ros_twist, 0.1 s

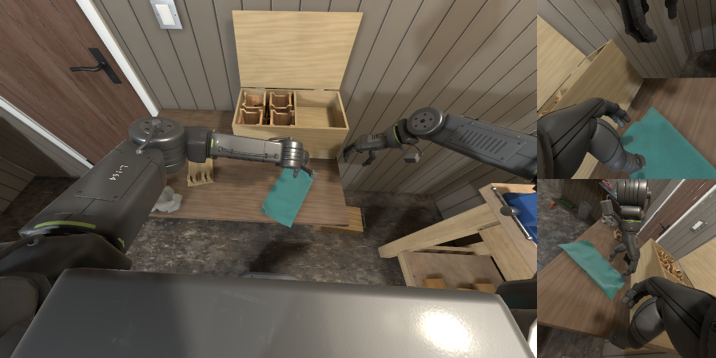R 507 -269 142, 0 0 -100, 34 94 0, 42, tips 13 12 104, 20 66 105, 6 67 105, -8 34 55, -18 33 50. L 511 -90 78, 1 0 -100, -89 45 -1, 52, tips 12 -7 104, 20 -72 105, 5 -71 105, -8 -34 56, -18 -33 50. Base. Head 3 57. Camera 124 2 613, 54 3 -84, 5 -100 0

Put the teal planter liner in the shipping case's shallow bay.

right_twist: {linear: {x: 0.000, y: 0.000, z: 0.000}, angular: {x: 0.00, y: 0.00, z: 0.00}}
right_gripper: {position: 0.042}
right_thumb: {thumb_x: 0.000, thumb_y: 0.000, thumb_z: 0.000}
right_index: {index_x: 0.000, index_y: 0.000, index_z: 0.000}
right_middle: {middle_x: 0.000, middle_y: 0.000, middle_z: 0.000}
right_ring: {ring_x: 0.000, ring_y: 0.000, ring_z: 0.000}
right_little: {little_x: 0.000, little_y: 0.000, little_z: 0.000}
left_twist: {linear: {x: -0.045, y: 0.015, z: 0.003}, angular: {x: 0.00, y: 0.00, z: 0.00}}
left_gripper: {position: 0.058}
left_thumb: {thumb_x: 0.000, thumb_y: 0.026, thumb_z: 0.000}
left_index: {index_x: 0.000, index_y: -0.027, index_z: 0.000}
left_middle: {middle_x: 0.000, middle_y: -0.026, middle_z: 0.000}
left_ring: {ring_x: 0.000, ring_y: 0.000, ring_z: 0.000}
left_little: {little_x: 0.000, little_y: 0.000, little_z: 0.000}
cmd_vel: {linear: {x: 0.000, y: 0.000}, angular: {z: 0.00}}
head: {pan: 0.00, tilt: 0.00}
